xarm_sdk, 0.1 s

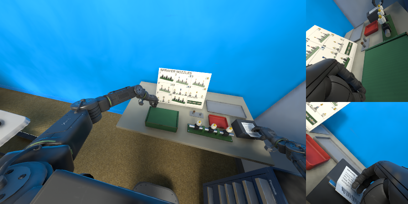R 561 -548 86, 34 3 -94, 93 9 34, 27, tips 13 19 104, 18 59 105, 4 58 106, -10 59 102, -23 63 92. L 617 116 119, -1 -12 -99, -49 86 -10, 0, tips 12 -35 104, 18 -42 105, 4 -42 105, -11 -42 102, -23 -44 92. Base. Camera 132 16 701, 66 15 -73, 22 -98 0
right.set_servo_cartesian([560.6, -548.2, 86.2, 159.9, 0.3, 95.3])
right.set_gripper_position(289)
right.move_thumb(12.6, 18.6, 104.5)
right.move_index(17.6, 59.1, 105.3)
right.move_middle(3.8, 58.1, 105.7)
right.move_ring(-10.0, 59.4, 101.9)
right.move_little(-23.1, 63.1, 91.9)
left.set_servo_cartesian([616.7, 116.3, 119.3, -174.1, -3.8, -150.8])
left.set_gripper_position(0)
left.move_thumb(12.3, -34.7, 104.1)
left.move_index(17.9, -42.3, 105.3)
left.move_middle(3.7, -42.5, 105.0)
left.move_ring(-10.6, -42.4, 102.0)
left.move_little(-23.1, -43.8, 91.9)
base.move(0.0, 0.0, 0.0)

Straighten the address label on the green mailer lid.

right.set_servo_cartesian([557.9, -548.2, 88.4, 159.9, 0.3, 95.2])
right.set_gripper_position(198)
right.move_thumb(12.6, 22.6, 104.5)
right.move_index(17.6, 54.0, 105.3)
right.move_middle(3.8, 52.1, 105.7)
right.move_ring(-10.0, 55.4, 101.9)
right.move_little(-23.1, 59.1, 91.9)
left.set_servo_cartesian([616.9, 116.3, 119.1, -174.1, -3.8, -150.8])
left.move_thumb(12.7, -38.5, 102.8)
left.move_index(17.5, -39.1, 104.1)
left.move_middle(3.7, -42.3, 104.5)
left.move_ring(-10.6, -43.1, 102.0)
left.move_little(-22.6, -44.3, 91.8)
